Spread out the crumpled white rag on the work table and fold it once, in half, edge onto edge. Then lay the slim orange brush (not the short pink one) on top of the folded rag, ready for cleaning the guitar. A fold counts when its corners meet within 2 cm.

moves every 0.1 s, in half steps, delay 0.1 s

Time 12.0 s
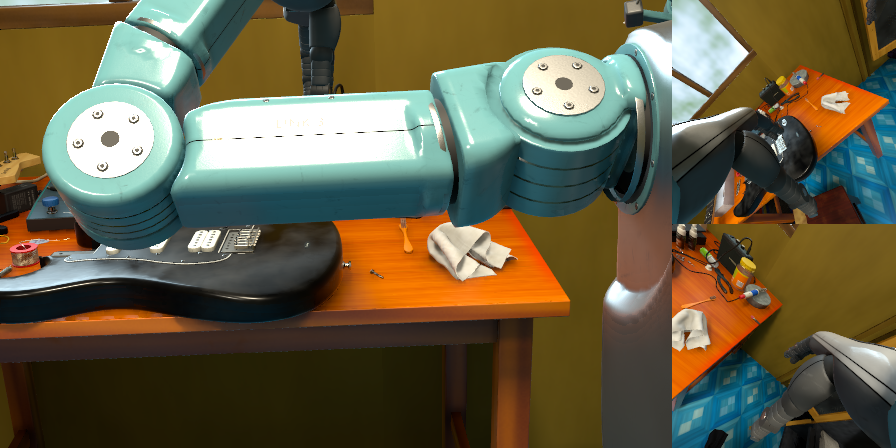C519 R596563515500600500497500600096t515488623i521606624m504606625e669527482 L496542467500600500503500400096t515512623i521394624m504394625e464540397

hold
Lm500502500
Li498500500m500519499
Li496500500m500544485
Li495500500m501555462
Lm502541456
Li498500500m502518469
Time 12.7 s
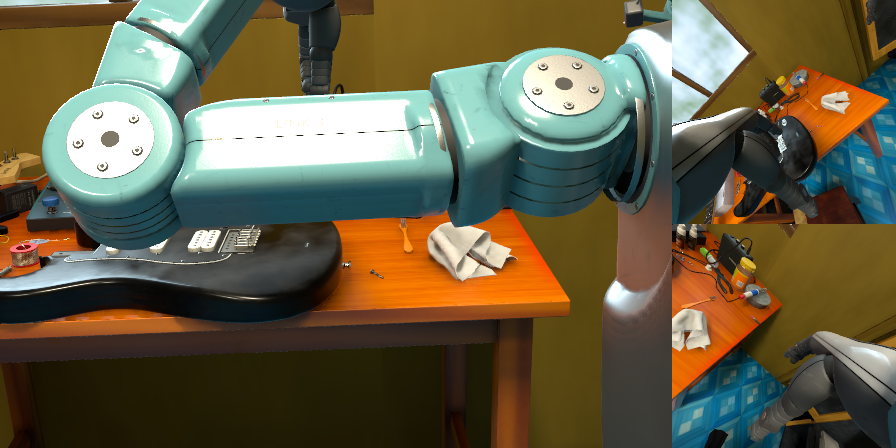C519 R596563515500600500497500600096t515488623i521606624m504606625e669527482 L496542467500600500503500400076t515512623i517395624m505447599e464540397

Lm501504487
Lm500501494
Li500501500m500500495
R506500498500498500500 L508510510500508500500t500494501i500506501
R516500494500494500500 L522526524500520500500t500489501i500511501
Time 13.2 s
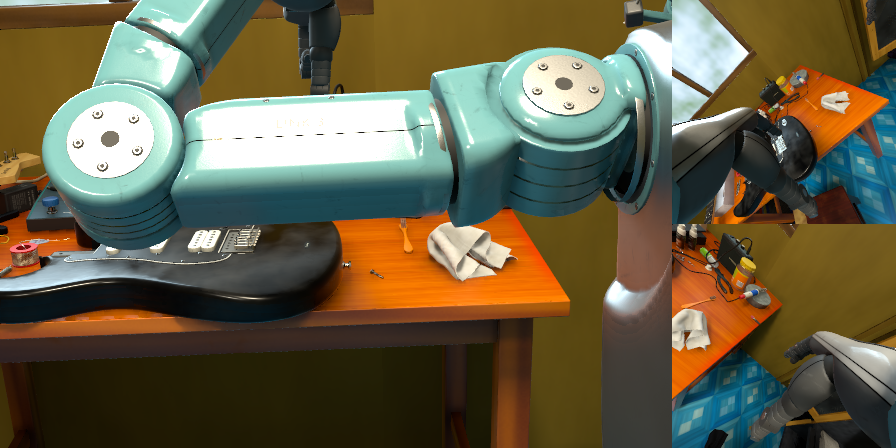C519 R596563515500600500497500600096t515488623i521606624m504606625e669527482 L496542468500600500502500400071t515512623i516396624m506457575e464540397

R522500492500492500500 L534536536500530500500t500488501i499514501
R522502492500490500500 L536538538500532500500t500487500i500514500
R522502492500490500500 L534538538500532500500t500488500i500513500
R524500492500492500500 L534538538500532500500t500487500i500512500
R524500492500492500500 L534538538502532500500t500487500i500513500
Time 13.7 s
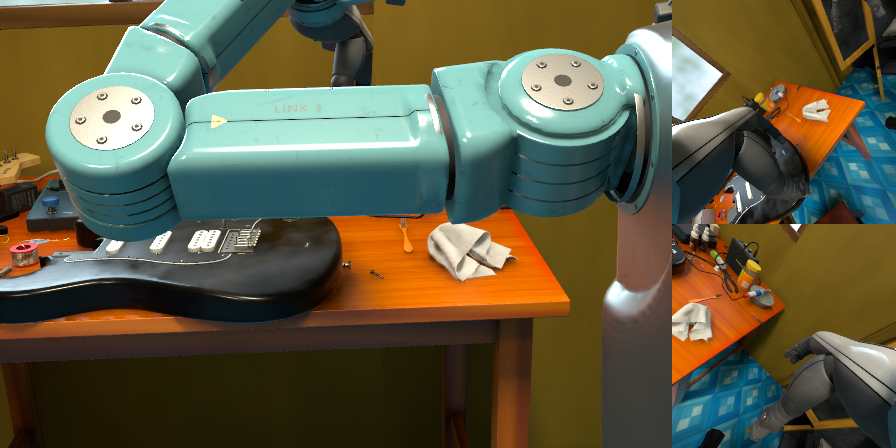C519 R601563513500600500490500599096t515488623i521606624m504606625e675528481 L505552477500600500475500403041t515493624i515417625m506456574e464539400

R522500492500490500500 L534538536502532498500t500489500i500512500
R522500492498490500500 L534538536500532498500t500490500i500512500
R522500492498492500500 L534538538500532500500t500491500i500512500
R524502494500492500500 L534540538500532500500t500491500i500510500
R524502492500490500500 L536540536502532500500t500490500i500505500
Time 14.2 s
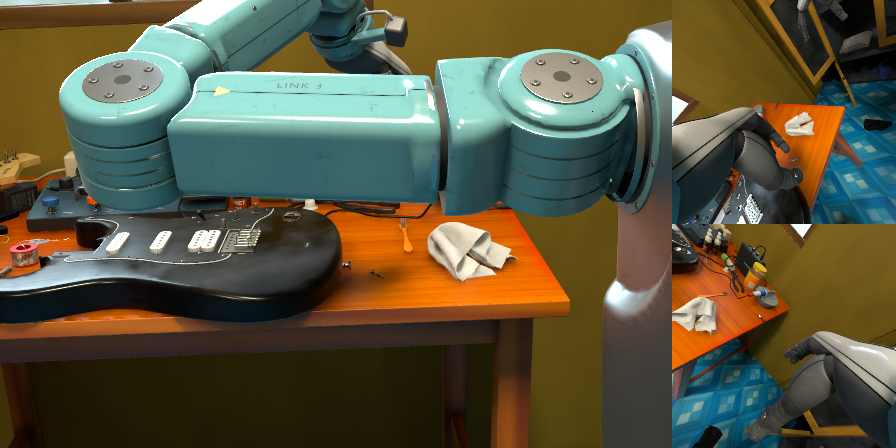C519 R607563510500600500482500598096t515488623i521606624m504606625e683529479 L514562487500600500448500415016t515477624i515436626m506457574e464535408

R524500492500490500500 L534538538502530500500t500497499i500504499
R522500492500492500500 L534536538500530500500t501487496i502516495m500500498
R522500492500492500500 L534538538500532500500t500497500i500501500m500500501
R522500492500490500500 L534538538500532500500m500500501e512482554
R522500492500490500500 L534538538502532500500t500501502e518480558
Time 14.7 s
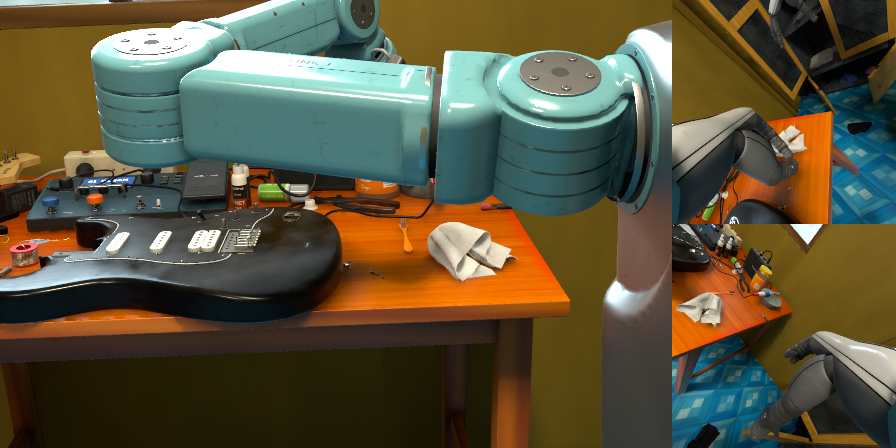C519 R613563508500600501473499596096t515488623i521606624m504606625e691531476 L523572497500600500426500433000t516466623i516445624m506457574e466532421

R524502494498492500500 L534538538502532500500t500493498i501507498m500500499e522480560
R524502494498492500500 L534538536500532500500t500499500i500499500m500500499e524484560
R522500492500490500500 L534538536500530498500m499500500e530484564
R524500492500490500500 L534538538500530498500m500500501e534486564
R524500492500492500500 L534538538502532500500e540490568
